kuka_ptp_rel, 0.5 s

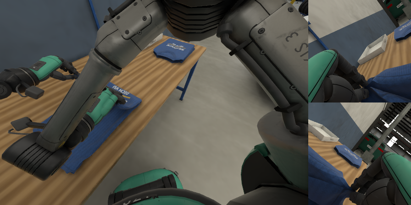R joints 131 -17 -116 109 -107 115 -31, 416 43 158, 51 -33 -79, 67 -43 61, 0, tips 16 32 123, 21 46 124, 4 44 124, -13 47 121, -28 49 109. L joints 31 55 -18 112 68 -32 -6, 601 196 159, 51 -33 -79, -66 43 -61, 0, tips 15 -35 125, 21 -48 125, 3 -48 126, -13 -47 122, -28 -49 110. Torso joints 206. Base. Head -15 42. Camera 157 -26 447, 59 -19 -79, -26 -97 4

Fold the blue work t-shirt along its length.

R: PTP_REL {A1 0.00, A2 0.67, A3 -0.33, A4 0.46, A5 -0.30, A6 -0.49, A7 0.05}
L: PTP_REL {A1 0.93, A2 -0.84, A3 -0.72, A4 -0.42, A5 -1.00, A6 -0.64, A7 0.39}
SET_base({forward -55.8, left 63.4, turn_left 0.01})
